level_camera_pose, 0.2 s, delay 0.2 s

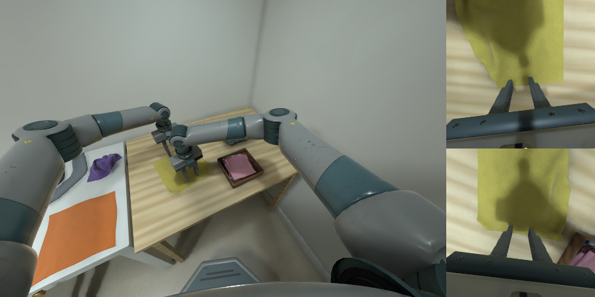R -151 622 396, 1 100 0, 78 0 62, 40. L -276 622 554, 0 100 0, -78 0 -62, 40. Base. Camera 658, 0 73 68, 100 0 0
R462656349501600500578500562040 L431656389500600500422500438040 B500500500

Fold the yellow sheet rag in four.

R462659349500600500578500562040 L431659389500600500422500438040
